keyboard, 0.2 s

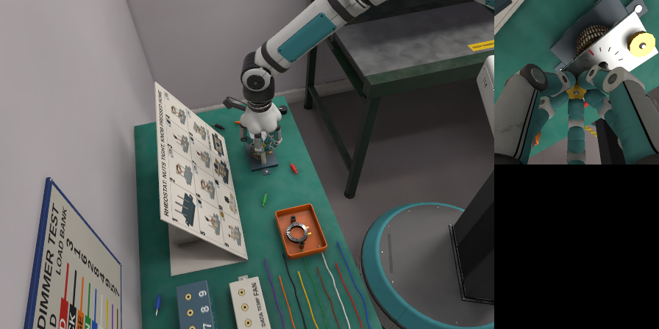R -15 792 695, 1 100 0, 99 -1 12, 16, tips 0 -16 146, 15 -4 147, 9 13 146, -10 12 146, -15 -5 147. Camera 884, -6 78 62, 100 7 0

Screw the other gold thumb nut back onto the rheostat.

> r1 q20 thumb 0 -3 1 index 5 -1 2 middle 3 4 2 ring -3 4 2 little -5 -1 2
